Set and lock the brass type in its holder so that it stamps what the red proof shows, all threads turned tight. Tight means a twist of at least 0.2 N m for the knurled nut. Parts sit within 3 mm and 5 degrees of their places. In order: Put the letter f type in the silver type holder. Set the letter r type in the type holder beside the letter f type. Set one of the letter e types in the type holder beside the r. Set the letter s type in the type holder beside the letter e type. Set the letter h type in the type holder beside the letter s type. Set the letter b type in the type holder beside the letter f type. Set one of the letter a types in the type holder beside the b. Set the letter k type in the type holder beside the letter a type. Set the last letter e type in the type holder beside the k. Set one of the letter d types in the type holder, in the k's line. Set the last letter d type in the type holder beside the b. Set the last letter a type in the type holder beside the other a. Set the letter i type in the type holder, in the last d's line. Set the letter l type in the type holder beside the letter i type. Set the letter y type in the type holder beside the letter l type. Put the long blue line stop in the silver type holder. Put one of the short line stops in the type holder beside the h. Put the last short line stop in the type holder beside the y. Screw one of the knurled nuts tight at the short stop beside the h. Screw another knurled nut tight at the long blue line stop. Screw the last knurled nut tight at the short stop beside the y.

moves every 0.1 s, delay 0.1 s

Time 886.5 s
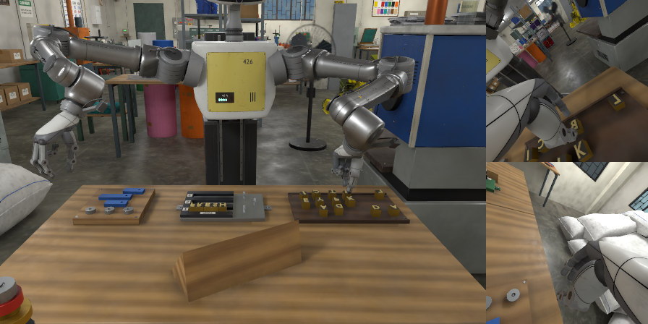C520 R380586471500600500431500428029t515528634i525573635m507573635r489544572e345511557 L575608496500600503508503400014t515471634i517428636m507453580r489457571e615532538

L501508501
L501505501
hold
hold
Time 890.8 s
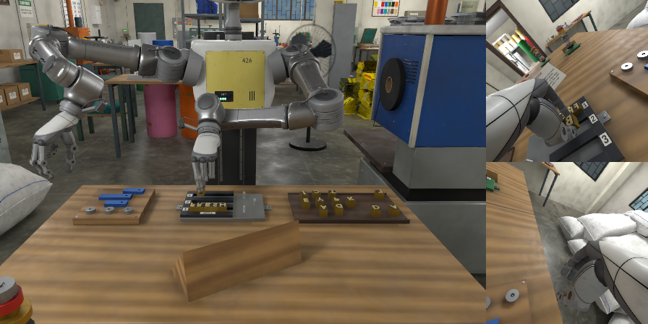C520 R380586471500600500431500428029t515528634i525573635m507573635r489544572e345510556 L468602483500599486495514599009t516467634i516433636m507451567r489454560e557556517

Lt500486496i503515495
Lt500486496
Lt500486496
Lt500485496
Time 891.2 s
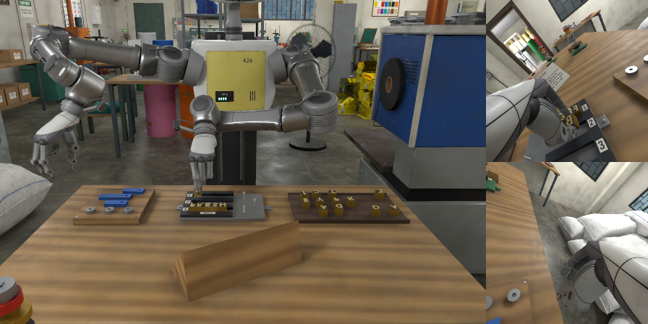C520 R380586471500600500431500428029t515528634i525573635m507573635r489544572e345510556 L468603482500599484493516598009t516467634i517433636m507451567r489454560e556556517

Re501505499 L499502501499500500500t500485496
L498510501t500485496
L498514501499499501500t500485496
L499510501t500485496
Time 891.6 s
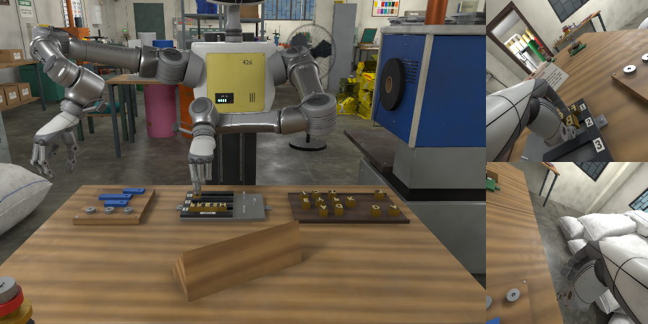C520 R380586471500600500431500428029t515528634i525573635m507573635r489544572e345511556 L468605482500599483493517598009t516468634i518433636m507451567r489454560e555559517

L500506502t500485496
L500502503499500500500t500485495
L500501503501500500500t500485495
L500500500505500500500t500485496
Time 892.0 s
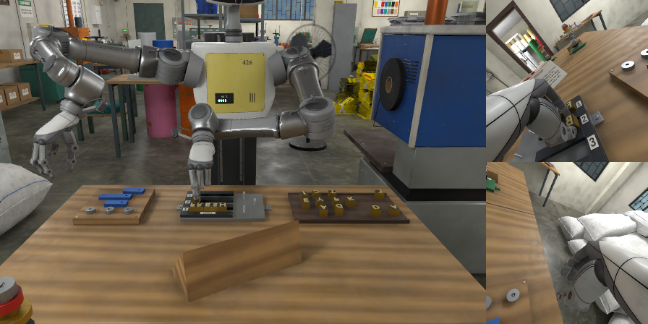C520 R380586471500600500431500428029t515528634i525573635m507573635r489544572e345511556 L467608483500598482492518598009t516467634i517433636m507451567r489454560e555561517

L500501498509500500500t500486496
L498502498509500500500t500486496
L497502498507500500500t500486496
L498501500504500500500t501486496
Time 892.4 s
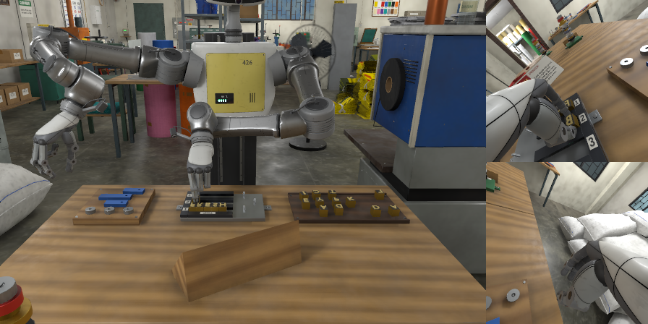C520 R380586471500600500431500428029t515528634i525573635m507573635r489544572e345511556 L466609482500600494492506600009t516467634i517432636m507451567r489454560e554561517

L499500501t501486496e498497499
Lt501486496
Lt501486496
L500500501t501486496
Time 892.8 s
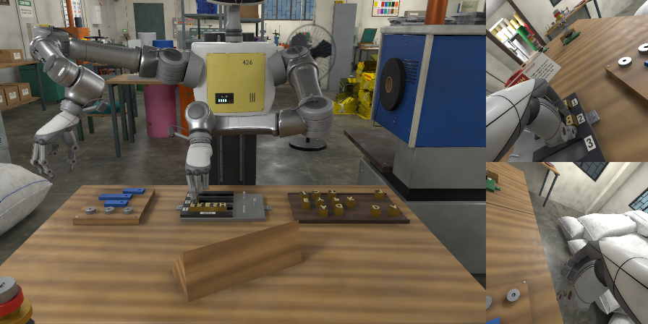C520 R380586471500600500431500428029t515528634i525573635m507573635r489544572e345511556 L466610482500600496492504600009t516467634i517432636m507451567r489454560e553560517

Lt501486496
Lt500492498i500508498
Lt500499500i500501500
Lt500501500i500499500
hold
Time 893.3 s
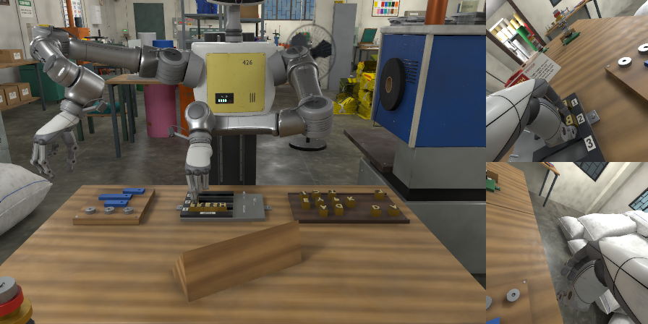C520 R380586471500600500431500428029t515528634i525573635m507573635r489544572e345511556 L466610482500600496492504600011t516468634i517430636m507451567r489454560e553560517

L500499501t500501500i501500500
L501496501t500502500
L502490501t499503500i500499499
L504482501
